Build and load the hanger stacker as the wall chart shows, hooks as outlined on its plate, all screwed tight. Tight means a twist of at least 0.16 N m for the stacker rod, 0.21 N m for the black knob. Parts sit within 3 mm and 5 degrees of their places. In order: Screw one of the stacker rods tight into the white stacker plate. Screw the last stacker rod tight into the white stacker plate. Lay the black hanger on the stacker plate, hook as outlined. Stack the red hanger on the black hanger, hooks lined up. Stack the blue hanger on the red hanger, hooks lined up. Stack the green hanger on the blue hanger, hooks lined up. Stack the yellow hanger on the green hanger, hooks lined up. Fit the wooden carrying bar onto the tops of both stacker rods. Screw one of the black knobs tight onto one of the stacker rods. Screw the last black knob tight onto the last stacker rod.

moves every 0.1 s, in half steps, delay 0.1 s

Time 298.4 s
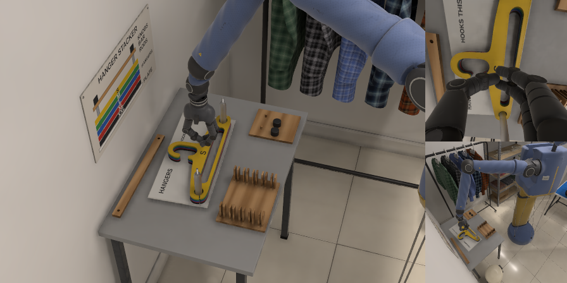C545 R475902661500600500597500476000t500496668i515508673m485508673e532720643

R448498482511502522500t500496506i500501504m500501504
R421500474510502530500t500494506i500503504m500503504
R403502470509502532500t500495504i500502502m500502502
R392502464507504531500
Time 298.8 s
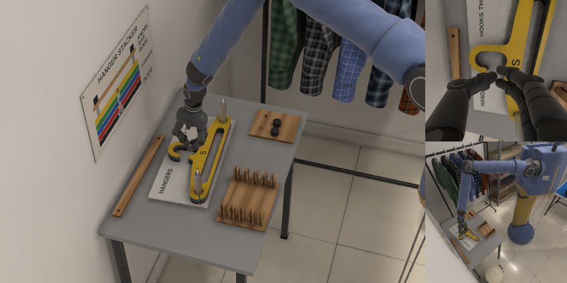C545 R461903657484598507595517475000t500490675i515510678m485510678e532721643

R388502461506504529500
R390500462507504533500
R393500460509504536500
R400502465509504536500
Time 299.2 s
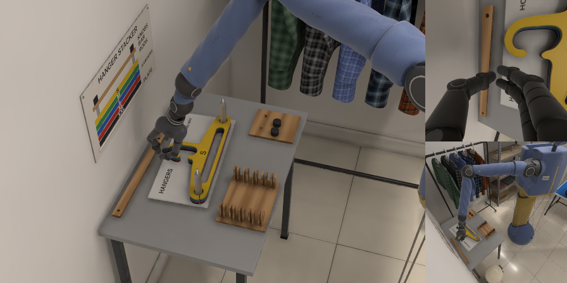C545 R437903650463592512588539474000t500488676i515510678m485510678e531730643

R412506467509504532500
R442514479507502521500
R470520487504500513500
R488514496
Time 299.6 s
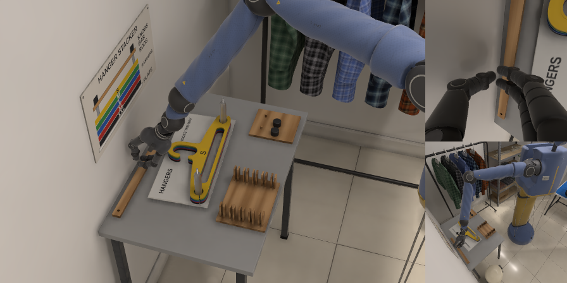C545 R420906644447583518579555474000t500488676i515510678m485510678e530743643

R498504498
hold
hold
R502514498500502502500
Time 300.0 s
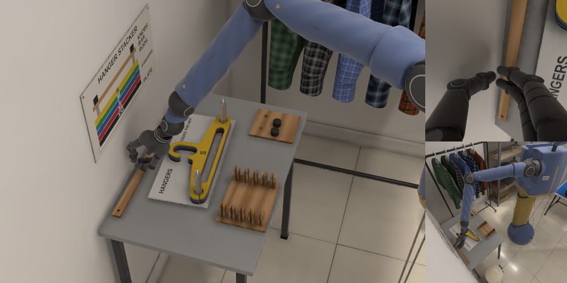C545 R419908644446582518578557475000t500488676i515510678m485510678e530747643

R500534498
R501540496
R500530498
R504520499
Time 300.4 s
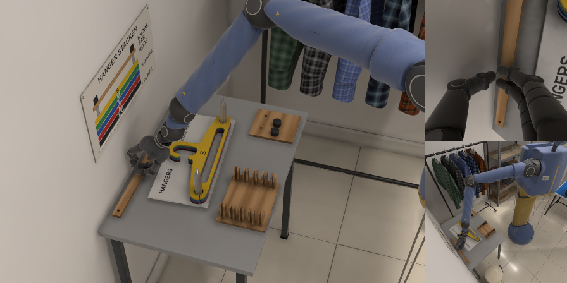C545 R418915643446582518578557474000t500488676i515510678m485510678e530753642

R504512499
R504504501
hold
hold
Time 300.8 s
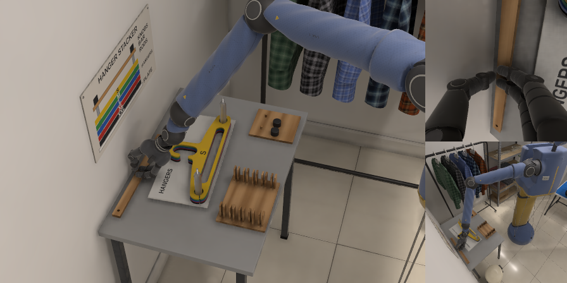C545 R418918643446582518578557474000t500488676i515510678m485510678e530757641

hold
R502498498
R502502498
R502502500
R502494500i500502501m500502501
Ri500504502m500504502
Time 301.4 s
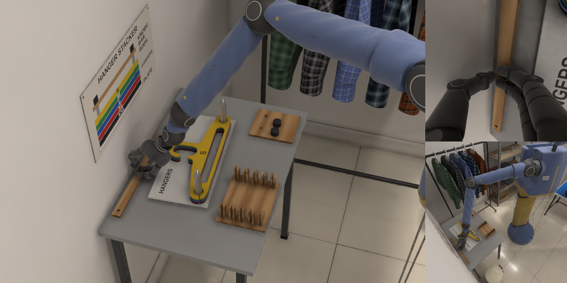C545 R418918643446582518578557474000t500488676i515509677m485509677e530758641

hold
Ri500502501m500502501
hold
Ri500502500
R504498499m500501500
R505500497498502502500
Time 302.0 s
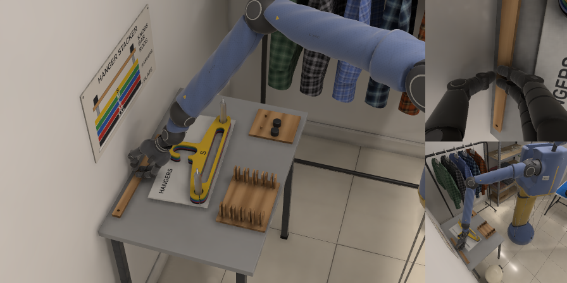C545 R418918643446582518578557474000t500488676i515511678m485511678e530757641

R503500492
R504498484
R505498479
R506498473
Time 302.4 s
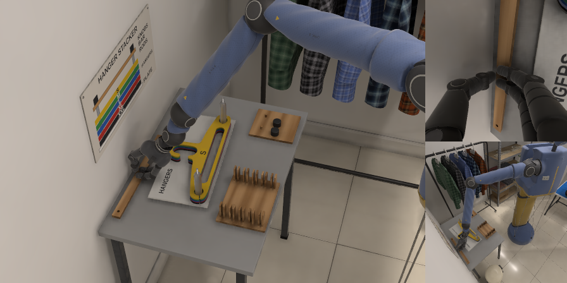C545 R419918642445582518577558473000t500488676i515510677m485510678e530757641

R506498471
R506498473
R505498479
R504498486
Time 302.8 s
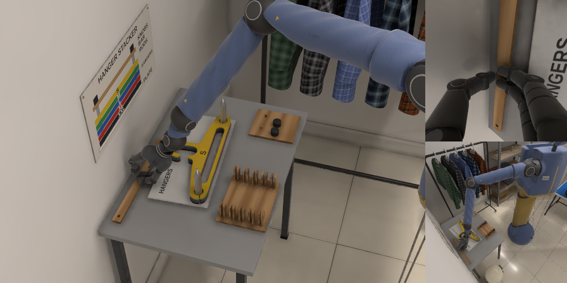C545 R420918636445582518577558473000t500488676i515510677m485510678e530757641

hold
hold
hold
R504488501
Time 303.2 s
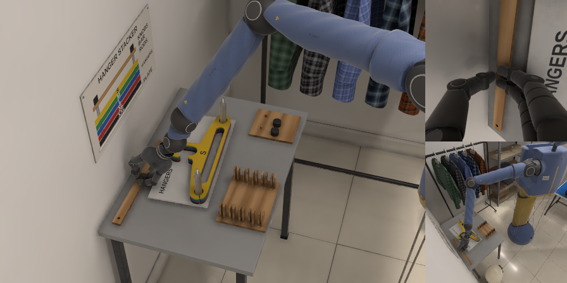C545 R420918635445582518577558473000t500488676i515510677m485510678e530758641

R506480499499500496500
R508478499496500489500i500499500m500500501
R510482498494500483500i500499500m500499500
R510488498494500483500
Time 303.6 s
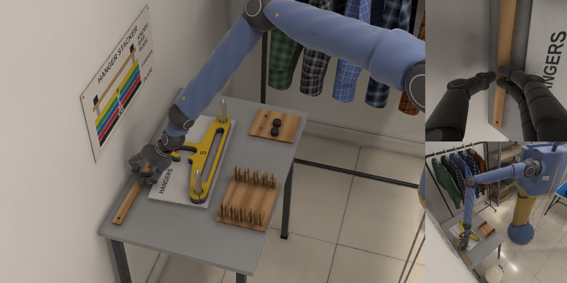C545 R421916635450585516580553472000t500488676i515511678m485511679e530755641

R507492497498500490500
hold
hold
R508492499497500492500
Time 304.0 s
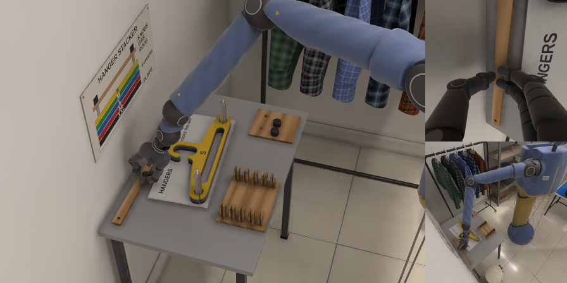C545 R422915634455588515583547471000t500488676i515511678m485510678e530754641

R512490498494500483500
R512488498493500479500
R515490496493498477500
R513488496491498476500
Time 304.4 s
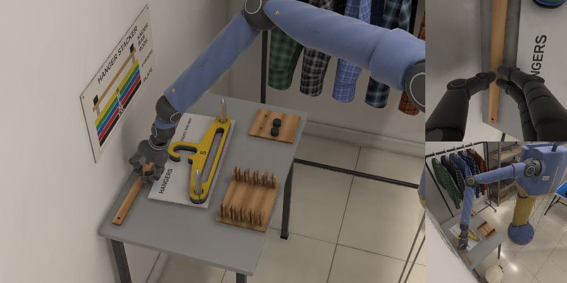C545 R424914634466593511588536469000t500488676i515511678m485510678e529754641

R512490498491500476500
R512492498493500479500
R511492496494500483500
R508492497498500490500
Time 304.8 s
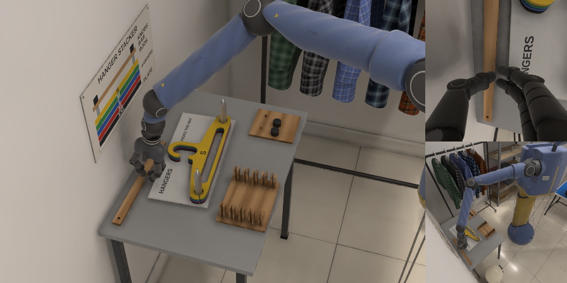C545 R427913633481598506593519469000t500488676i515511678m485510678e528757639

hold
R504496501500500498500
hold
hold
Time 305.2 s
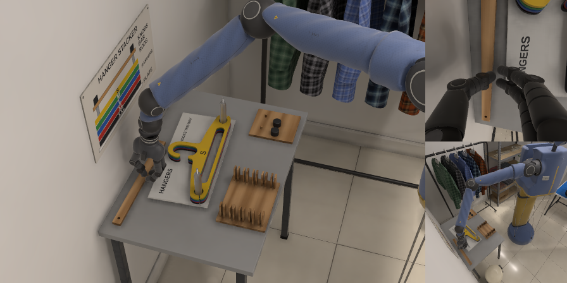C545 R427913633485599505594516468000t500488676i515511678m485510678e527759638

hold
Rt500486500i500490495m500491495
Rt500481503i500490494
Rt500479503i500491495m500492495
Rt500478502i500494495m500495495
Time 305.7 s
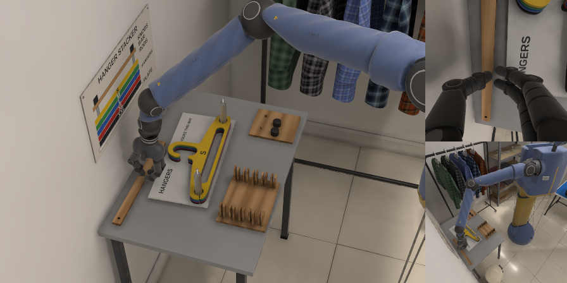C545 R427913633485599505594516468004t500477677i515504674m485504675e527759638

Rt500480500m500496495
Rt500481499
Rt500481498m500499499
Rt500486498
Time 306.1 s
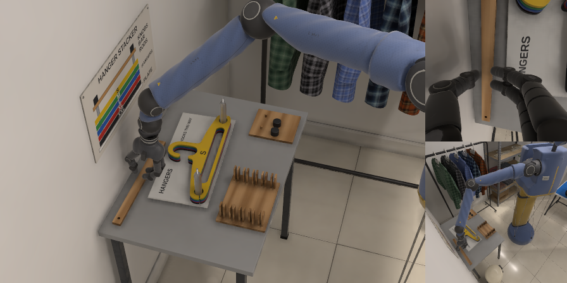C545 R427913633485599505594516468024t500452679i515498670m485498669e527759638

hold
hold
hold
hold
hold
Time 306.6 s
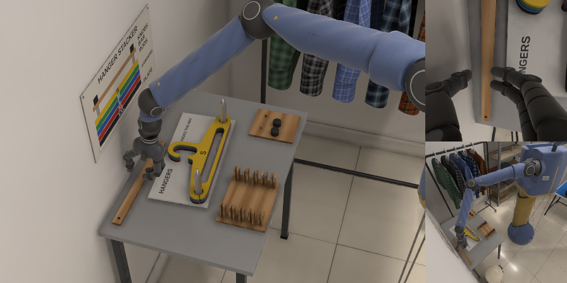C545 R427913633485599505594516468038t500438677i515498669m485498669e527759638

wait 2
R501510494
R499524490
R501530492
R502524500
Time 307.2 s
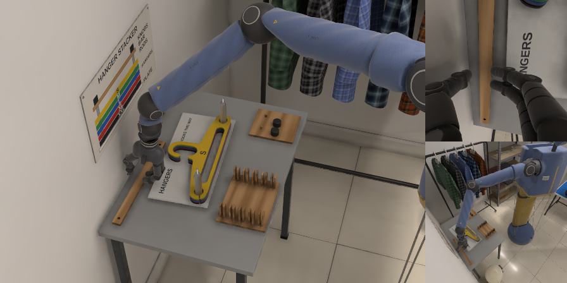C545 R427917631485599505594516468038t500438677i515498669m485498669e527762637

R504524499
R504520501
R504514501
R504510499
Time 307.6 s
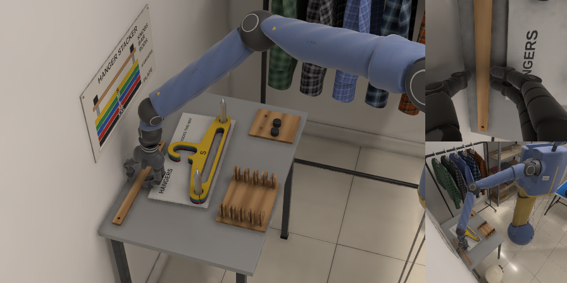C545 R427922632485599505594516468038t500438677i515498669m485498669e526768635

R504504499
hold
R502498500i500501500
Ri500502500
Ri500503500
